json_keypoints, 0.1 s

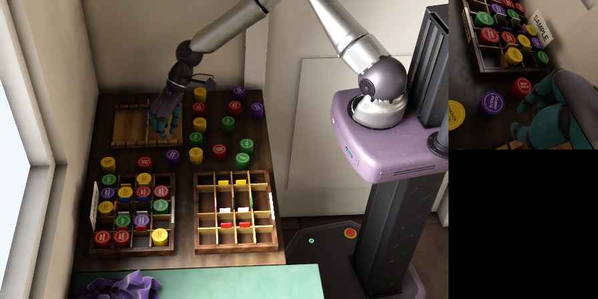R 573 -210 85, 3 5 -100, 79 61 5, 5, tips 15 32 124, 15 61 125, 7 44 74, -10 40 66, -21 39 59. Base. Camera 687 1018 1287, -15 -68 -72, -98 22 0
{"arm": {"points": [569.3, -215.6, 204.8, 563.1, -217.8, 84.3, 583.1, -202.2, 85.7], "thumb": [15.1, 32.2, 124.0], "index": [15.4, 61.5, 125.4], "middle": [6.7, 43.7, 74.2], "ring": [-9.8, 39.8, 65.8], "little": [-21.5, 39.5, 59.2]}, "base": [0.0, 0.0, 0.000]}

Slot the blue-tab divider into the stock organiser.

{"arm": {"points": [581.9, -238.4, 205.0, 575.2, -239.6, 84.5, 597.9, -228.7, 85.8], "thumb": [15.0, 31.6, 124.1], "index": [15.2, 61.9, 125.0], "middle": [6.6, 43.3, 73.9], "ring": [-9.8, 39.8, 65.7], "little": [-21.3, 39.5, 59.3]}, "base": [0.0, -0.2, 0.000]}
